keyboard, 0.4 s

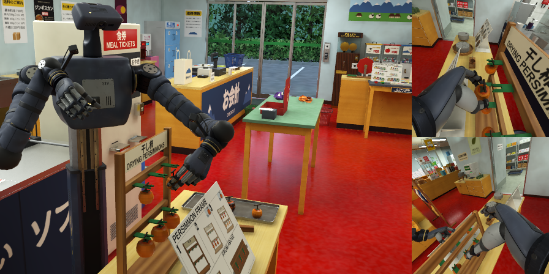R -333 249 1251, 78 62 -5, 0 -8 -100, 96, tips 15 -12 123, 21 106 124, 4 106 125, -13 107 122, -28 104 102. L -83 467 1226, -66 74 9, 8 -6 100, 36, tips 15 -22 124, 23 -72 126, 7 -73 125, -10 -42 56, -22 -42 51. Base. Camera 771, 1 25 97, 100 -3 0

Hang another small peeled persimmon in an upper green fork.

L> a7 f7 s1 e1 x15
